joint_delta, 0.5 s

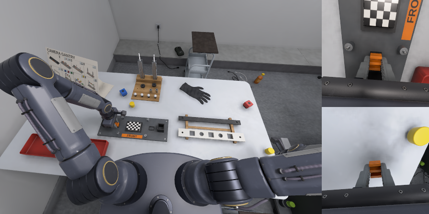R joints 83 28 8 114 -24 21 -66, 143 -542 49, 0 0 -100, 18 -98 0, 23. L joints 16 43 -3 116 -52 22 -65, 382 288 33, 0 0 -100, -100 10 0, 24. Torso joints 537. Base. Head 0 58. Camera 41 -1 786, 53 0 -85, 0 -100 0

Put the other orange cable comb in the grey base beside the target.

R528442533515529538469487 L510462529506528539478512 B500500500 E500499
